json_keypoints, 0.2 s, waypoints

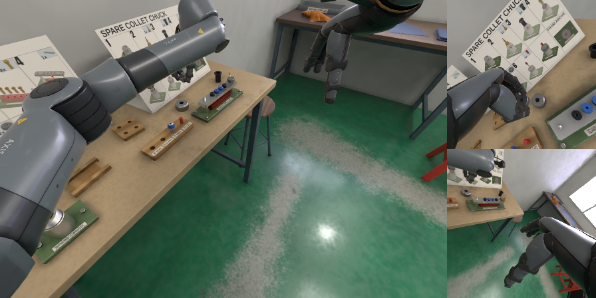R 498 -159 270, 0 0 -100, 100 0 0, 96, tips 17 -13 122, 29 106 123, 6 107 125, -18 107 121. L 745 181 144, -2 0 -100, -57 -82 1, 23, tips 17 -26 123, 25 -67 124, 6 -65 124, -14 -43 56. Base. Camera 130 5 452, 69 5 -73, 7 -100 0
{"right": {"points": [498.3, -158.8, 389.8, 440.1, -159.0, 269.9, 556.1, -158.8, 269.7], "thumb": [16.8, -12.7, 121.9], "index": [29.1, 106.0, 123.5], "middle": [5.6, 107.0, 124.6], "ring": [-18.0, 106.8, 121.1]}, "left": {"points": [747.3, 180.0, 263.9, 732.6, 162.9, 144.1, 757.1, 198.2, 143.7], "thumb": [16.5, -26.3, 122.8], "index": [25.3, -66.6, 124.5], "middle": [5.6, -64.8, 124.5], "ring": [-13.6, -43.2, 56.2]}, "base": [0.0, 0.0, 0.000]}

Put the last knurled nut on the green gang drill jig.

{"right": {"points": [498.4, -159.0, 390.2, 440.3, -159.0, 270.2, 556.3, -158.7, 270.1]}, "left": {"points": [750.8, 133.0, 244.7, 741.9, 121.8, 124.7, 756.8, 145.4, 124.6], "thumb": [17.0, -34.6, 120.9], "index": [25.3, -61.9, 123.5], "middle": [5.6, -60.2, 123.0], "ring": [-13.4, -43.3, 56.2]}}
